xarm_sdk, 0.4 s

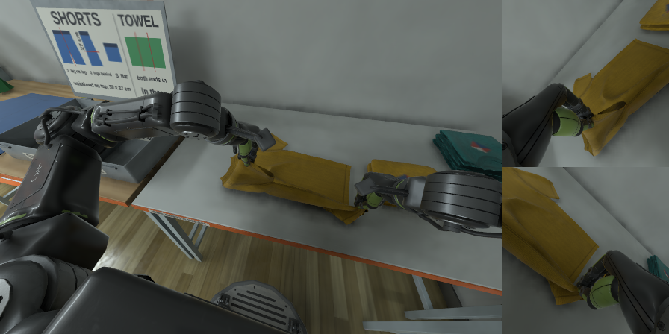R 398 -196 69, 1 -1 -100, 100 7 1, 0, tips 15 42 122, 21 48 125, 6 48 126, -12 47 122, -27 49 110. L 399 111 150, 6 -2 -100, -97 25 -6, 0, tips 15 -40 126, 22 -52 126, 6 -49 127, -12 -47 122, -27 -49 110. Base. Camera 98 21 460, 66 18 -73, 27 -96 0
right.set_servo_cartesian([397.8, -196.1, 69.5, 179.5, 0.5, 94.1])
right.set_gripper_position(0)
right.move_thumb(15.5, 41.8, 121.8)
right.move_index(21.0, 48.0, 124.9)
right.move_middle(5.7, 47.7, 126.1)
right.move_ring(-12.5, 47.2, 122.0)
right.move_little(-27.2, 49.2, 109.6)
left.set_servo_cartesian([399.1, 111.1, 149.7, -176.3, 0.0, -104.4])
left.set_gripper_position(0)
left.move_thumb(15.1, -39.5, 125.6)
left.move_index(21.6, -52.3, 126.2)
left.move_middle(6.4, -49.5, 126.8)
left.move_ring(-12.4, -47.1, 121.9)
left.move_little(-27.2, -49.3, 109.6)
base.move(0.0, 0.0, 0.0)

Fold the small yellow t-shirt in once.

right.set_servo_cartesian([389.5, -200.8, 57.5, 180.1, 0.1, 94.6])
right.move_thumb(19.5, 65.7, 109.2)
right.move_index(18.8, 29.1, 115.6)
right.move_middle(5.0, 38.3, 120.0)
right.move_ring(-12.5, 48.0, 122.0)
right.move_little(-27.5, 49.6, 109.6)
left.set_servo_cartesian([388.3, 106.0, 136.7, -177.7, 0.1, -105.5])
left.move_thumb(20.0, -77.9, 106.0)
left.move_index(18.8, -31.4, 116.6)
left.move_middle(4.9, -38.1, 120.0)
left.move_ring(-12.4, -47.9, 121.9)
left.move_little(-27.1, -49.7, 109.5)
